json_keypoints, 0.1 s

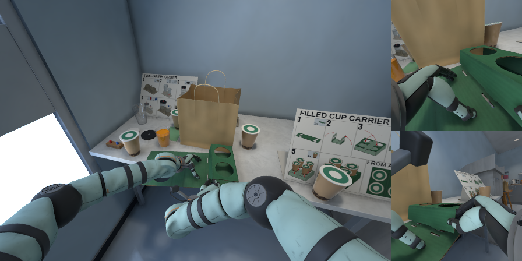R 591 -22 38, 88 -11 -46, 10 -91 39, 0, tips 19 34 103, 17 43 105, 4 36 102. L 677 36 16, 7 -56 -82, -100 0 -9, 81, tips 15 7 102, 18 -88 104, 3 -88 106. Base. Head 4 22. Camera 199 8 549, 82 6 -56, 7 -100 -1
{"right": {"points": [485.9, -9.2, 93.8, 590.5, -12.7, 34.2, 592.4, -30.9, 42.1], "thumb": [18.8, 33.6, 102.5], "index": [17.4, 43.1, 104.7], "middle": [4.2, 36.3, 102.4]}, "left": {"points": [668.9, 103.5, 114.5, 627.4, 36.0, 11.3, 727.6, 35.6, 20.2], "thumb": [15.1, 7.4, 102.4], "index": [17.7, -88.1, 104.2], "middle": [3.2, -88.5, 105.8]}, "base": [0.0, 0.0, 0.000], "head": [0.070, 0.384]}

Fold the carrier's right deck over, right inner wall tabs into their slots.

{"right": {"points": [486.8, -10.0, 90.2, 590.2, -10.8, 28.5, 592.6, -29.1, 36.1], "thumb": [10.8, 59.6, 87.4], "index": [15.2, 20.4, 91.3], "middle": [4.2, 31.5, 99.4]}, "left": {"points": [669.6, 103.7, 107.0, 633.6, 36.9, 4.1, 721.6, 36.3, 11.6], "thumb": [6.2, 4.0, 102.2], "middle": [1.3, -83.7, 106.9]}, "head": [0.067, 0.384]}
